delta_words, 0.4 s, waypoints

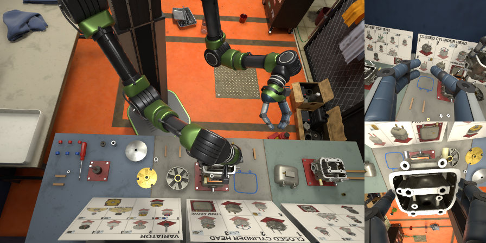R 164 733 170, 3 100 5, -100 3 1, 111, tips 0 -64 146, 12 65 147, -12 64 147. L 379 695 301, 11 41 -90, -99 1 -12, 18, tips 0 18 146, 12 -17 147, -12 -17 146. Base. Camera 1080, 4 91 41, 100 -4 0

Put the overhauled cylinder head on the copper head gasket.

R right 32 down 17 near 1 tipnear 1 tipleft 2 close 15t500534502i500473502m500473502 L left 1 up 1 away 1 tipaway 0 close 1t500500500i500500500m500500500 B500500500
